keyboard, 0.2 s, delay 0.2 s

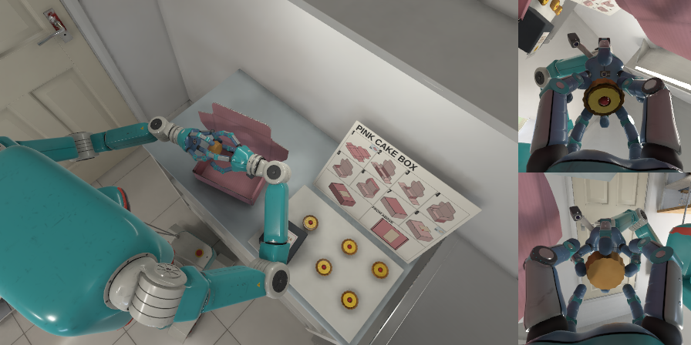R -130 807 448, -87 18 46, -44 -70 -56, 83, tips 0 -49 123, 48 0 123, 0 48 123, -48 0 123. L -138 808 451, 88 -18 -45, 46 1 89, 46, tips 0 30 123, 31 0 122, 0 -30 122, -30 0 122. Base. Camera 1886, 0 91 42, 100 0 0

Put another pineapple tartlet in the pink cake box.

R> d15 r3 s7 L> x15
